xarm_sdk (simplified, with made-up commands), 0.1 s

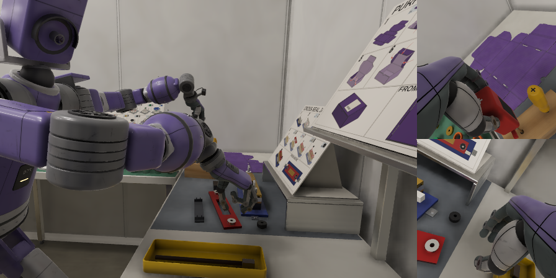R 585 41 102, 0 16 -99, 100 1 0, 31, tips 14 24 124, 23 69 125, 6 69 125, -10 40 66. L 425 615 253, 0 0 -100, -28 -96 0, 35, tips 16 -23 124, 23 -73 125, 7 -73 125, -10 -40 59. Base. Camera 549 -587 382, -6 99 -16, 100 6 2
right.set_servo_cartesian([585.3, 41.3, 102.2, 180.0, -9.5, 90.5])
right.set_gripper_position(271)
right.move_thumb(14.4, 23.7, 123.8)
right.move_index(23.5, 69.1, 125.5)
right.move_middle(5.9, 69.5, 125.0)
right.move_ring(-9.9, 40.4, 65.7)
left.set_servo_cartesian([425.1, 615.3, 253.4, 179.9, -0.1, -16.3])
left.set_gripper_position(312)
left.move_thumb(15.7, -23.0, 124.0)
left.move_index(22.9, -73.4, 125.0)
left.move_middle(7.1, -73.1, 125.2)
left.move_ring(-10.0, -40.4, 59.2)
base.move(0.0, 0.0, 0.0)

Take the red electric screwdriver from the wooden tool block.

right.set_servo_cartesian([585.3, 41.1, 102.2, 180.0, -9.5, 90.5])
right.set_gripper_position(273)
right.move_thumb(14.5, 23.7, 123.8)
right.move_index(23.7, 69.6, 125.4)
right.move_middle(5.7, 69.6, 124.8)
right.move_ring(-9.9, 40.5, 65.9)
left.set_servo_cartesian([426.5, 609.4, 289.4, 179.9, -0.1, -25.8])
left.set_gripper_position(183)
left.move_thumb(19.7, -66.0, 104.0)
left.move_index(20.9, -48.3, 118.0)
left.move_middle(5.2, -49.1, 115.2)
left.move_ring(-10.0, -41.3, 57.2)
base.move(0.1, 0.1, 0.0)
